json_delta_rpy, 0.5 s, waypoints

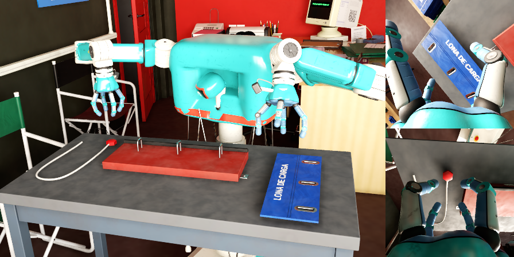R 422 -253 131, -1 0 -100, 43 90 0, 58, tips 0 -36 123, 35 0 123, 0 35 123, -35 0 123. L 450 402 171, 41 13 -90, 29 -96 0, 98, tips 0 56 123, 96 0 108, 0 -56 123, -96 0 108. Base. Camera 1443 812 578, -77 -54 -34, -56 83 -4

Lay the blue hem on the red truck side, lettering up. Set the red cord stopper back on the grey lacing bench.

{"right": {"position": {"x": 0.6, "y": 0.6, "z": -68.8}, "rotation": {"roll": -0.1, "pitch": -0.4, "yaw": -0.5}, "grip": 0.47, "thumb": {"thumb_x": 0.0, "thumb_y": 0.2, "thumb_z": 0.0}, "index": {"index_x": 0.3, "index_y": 0.0, "index_z": 0.1}, "middle": {"middle_x": 0.0, "middle_y": 0.3, "middle_z": 0.1}, "ring": {"ring_x": -0.3, "ring_y": 0.0, "ring_z": 0.1}}, "left": {"position": {"x": -28.4, "y": 1.2, "z": -109.2}, "rotation": {"roll": -8.3, "pitch": 24.9, "yaw": -1.9}, "thumb": {"thumb_x": 0.0, "thumb_y": 0.1, "thumb_z": 0.0}, "index": {"index_x": 0.1, "index_y": 0.0, "index_z": -0.1}, "middle": {"middle_x": 0.0, "middle_y": 0.6, "middle_z": -0.5}, "ring": {"ring_x": -0.1, "ring_y": 0.0, "ring_z": -0.1}}}
